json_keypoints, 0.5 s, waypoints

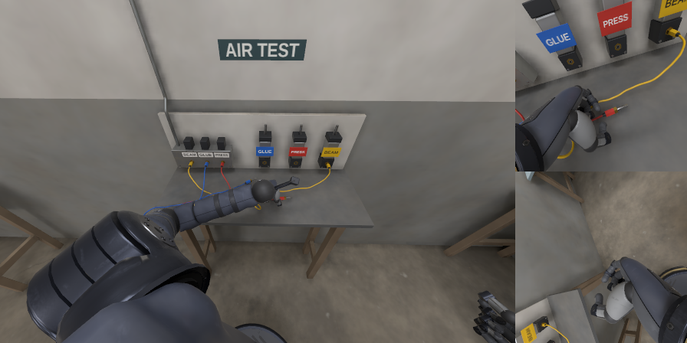R 498 -257 148, 63 74 -25, 27 -51 -82, 13, tips 18 27 107, 18 67 107, 6 43 75, -10 40 66, -21 39 59. L 532 281 31, 27 -25 -93, -69 -73 0, 13, tips 17 -27 106, 17 -67 107, 6 -44 74, -10 -40 66, -21 -39 60. Base. Head 39 42. Camera 115 53 605, 57 47 -67, 63 -77 0
{"right": {"points": [422.5, -345.0, 178.2, 493.5, -248.3, 161.3, 502.3, -265.1, 134.3], "thumb": [17.5, 27.2, 106.9], "index": [17.5, 67.2, 107.2], "middle": [6.4, 43.1, 74.6], "ring": [-9.9, 40.0, 66.2], "little": [-21.5, 39.3, 59.3]}, "left": {"points": [499.6, 311.0, 143.0, 520.4, 268.8, 31.4, 543.0, 292.7, 31.4], "thumb": [17.2, -27.4, 106.5], "index": [17.3, -66.8, 107.4], "middle": [6.5, -43.8, 73.8], "ring": [-9.6, -39.9, 65.7], "little": [-21.3, -39.3, 59.6]}, "base": [0.0, 0.0, 0.000], "head": [0.688, 0.733]}

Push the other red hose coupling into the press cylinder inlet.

{"right": {"points": [422.4, -345.0, 178.1, 493.5, -248.5, 161.1, 502.2, -265.1, 134.4], "thumb": [17.8, 26.9, 106.7], "index": [17.6, 67.1, 107.1], "middle": [6.5, 43.2, 74.7], "ring": [-10.0, 40.2, 65.4], "little": [-21.1, 39.4, 59.3]}, "left": {"points": [516.5, 300.6, 123.4, 538.4, 257.0, 12.6, 560.7, 281.1, 12.3], "thumb": [16.7, -27.7, 106.6], "index": [17.2, -66.7, 107.3], "middle": [6.5, -43.8, 74.0], "ring": [-9.7, -40.4, 65.6], "little": [-20.6, -39.5, 59.1]}, "base": [0.1, 0.0, -0.001], "head": [0.687, 0.733]}
